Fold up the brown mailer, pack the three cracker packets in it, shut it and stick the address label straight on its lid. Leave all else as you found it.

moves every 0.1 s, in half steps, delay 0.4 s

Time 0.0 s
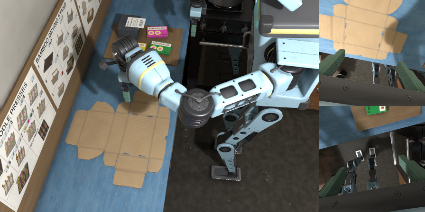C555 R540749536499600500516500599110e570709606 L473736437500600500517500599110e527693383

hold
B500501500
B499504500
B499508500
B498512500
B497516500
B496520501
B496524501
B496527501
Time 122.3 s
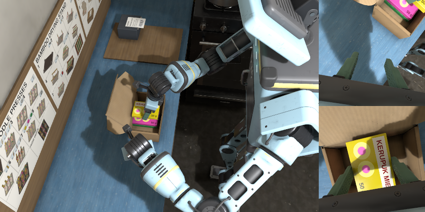C555 R483787444470595504514500599079e559757488 L478777389492593536596497528056e539731316

R499526502
R500508500
hold
hold
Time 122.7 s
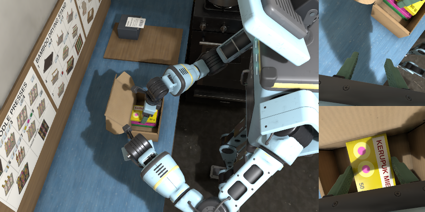C555 R481798445470595504513500599079e560758487 L478777389492593536596497528056e539731316

R500500500
R500500500500500500515 L495496504502498497500
L460482522514490485500
R500494500e495496506 L427468543523482473500
R500458503 L414464550527480468500
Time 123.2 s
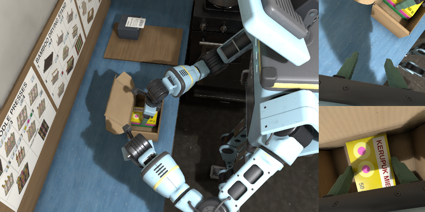C555 R481800445469595504513500599079e560758487 L478777389492593536596497528056e539731316

R501418506 L418464548527480468500
R501412511500496500500 L433470545526480472500
R503432520500492500500 L448482538521482476500
R501446526497488500500 L453490535519484479500
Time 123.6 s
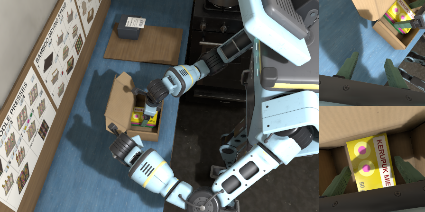C555 R481796445469595504513500599094e559758489 L465771396503587549590477536056e529731329

R498448529497486500500 L456490537517486481500
R498446549494468501500 L466510547513490487500
R498444572490446503500 L478532559505496494500
R498448592488436503500 L492544557
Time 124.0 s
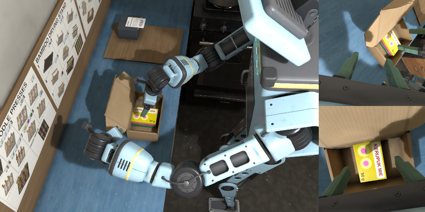C555 R481780448468595501508501600094e556755492 L453766405513576564578453540056e520726346

R498452602486434505500 L502540547
R498454602486434505500 L503530522
R494456596488434503500 L501512506
R474464583480450497500
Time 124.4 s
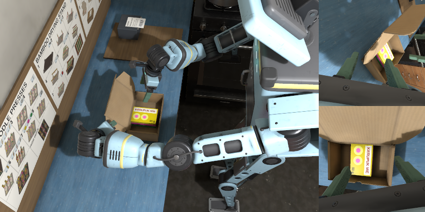C555 R481767466470594482467508594094e556753508 L448772418515571569573445540056e515719366

R450480562470474490500
R434496533468498483500
R434508505469514479500
R436516489470520477500
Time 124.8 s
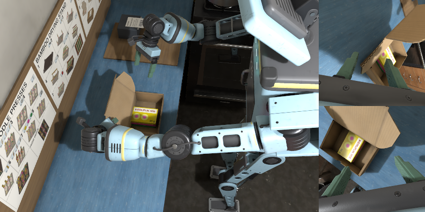C555 R479759483480590462434516573094e556745525 L449775419515571569573446541056e515720369

R443530476478518483500
R452552461489512491500
R467562454495506496500
R481556455
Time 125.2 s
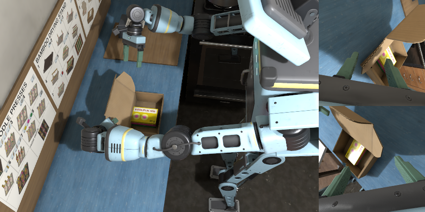C555 R465760487490580441441543569094e546734519 L449775419515571568573446541056e515720369

R493538470
hold
hold
R500500500
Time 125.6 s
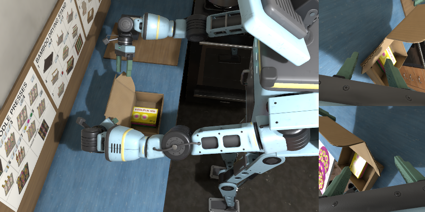C555 R457771478490576436447550568094e540730510 L449775419515571569573446541056e515720369

hold
hold
R500502497 L498498499
hold
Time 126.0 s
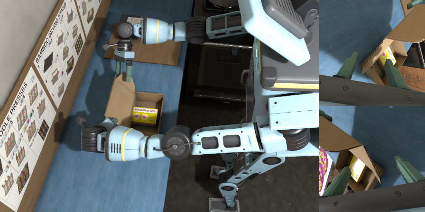C555 R457773477490577437447550569094e540730509 L449775419515571569573446541056e515720369

L499498502
hold
hold
R510498497500500500496 L502498501502500504496
R520496493502502501500 L506494502500500507500
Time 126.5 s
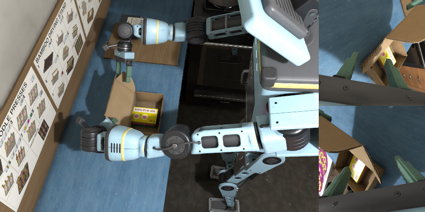C555 R457773476490577437447550569094e540730508 L448775419515571569573446541056e515719370

R522496494508506503500 L513492500493494510496
R516492495514510508496 L517488501487490510500
R516492495516510509500 L519490502487486510496
R515494497517512508496 L518490503486486512500e516514447
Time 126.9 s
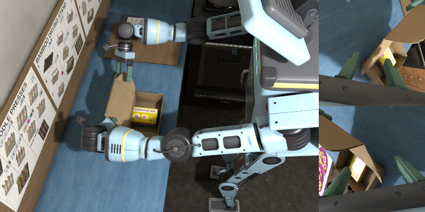C555 R460773476489578438448548570090e543734510 L449774420512572568575449542049e516723364

R516494495520516510500 L522490504482482514496
R520492493522520514496 L529486505481478518500
R527494491522522514500 L535488507480474520496
R530492490522528517496 L537486508479468524500
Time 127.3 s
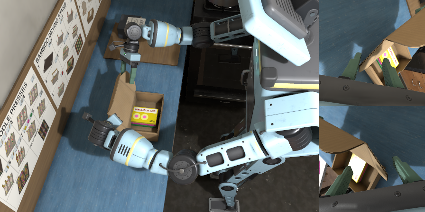C555 R463771475480583448451537579082e549742513 L453772420500579561574459553045e521730350

R531496489522532517500 L537490508481464525496
R533500487519534517496 L536496505485460523500
R531502486517534518500 L535500507489458521496
R531504486514536518496 L535506507491458521500
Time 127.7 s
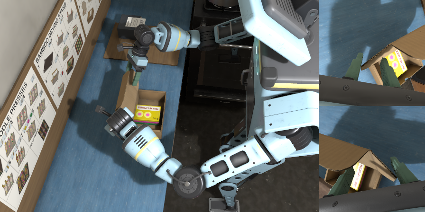C555 R468769473462587468463518591074e557750515 L460769421476586546566480572037e525732340

R529508485508538519500 L534510508495458519496
R528510483505538519496 L533512510499456517500
R527514485501538518500 L530516510502456517496
R524514485498538519496 L529518512507456518500
